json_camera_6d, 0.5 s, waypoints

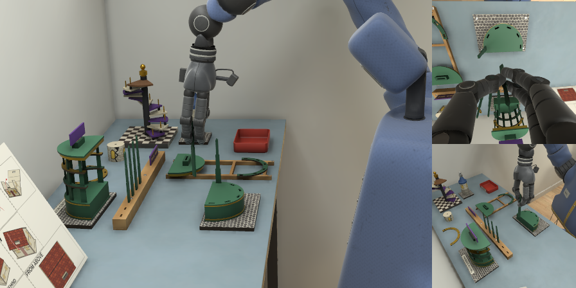R -47 -20 1681, -9 96 27, -22 25 -94, 0, tips 0 -7 175, 15 3 176, -15 7 178. Base. Camera 1543, -4 -94 -34
{"arm": {"position": [-0.047, -0.020, 1.681], "rotation": [0.970, 0.148, -0.191, -0.224, 0.248, -0.943], "gripper": 0.000, "thumb": [0.000, -0.007, 0.175], "index": [0.015, 0.003, 0.176], "middle": [-0.015, 0.007, 0.178]}, "base": [0.000, 0.000, 0.000]}

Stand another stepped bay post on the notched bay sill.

{"arm": {"position": [0.035, -0.019, 1.704], "rotation": [0.996, 0.039, 0.082, 0.070, 0.241, -0.968], "gripper": 0.000, "thumb": [0.000, 0.006, 0.168], "index": [0.015, -0.005, 0.172], "middle": [-0.015, -0.008, 0.170]}, "base": [0.000, 0.000, 0.000]}
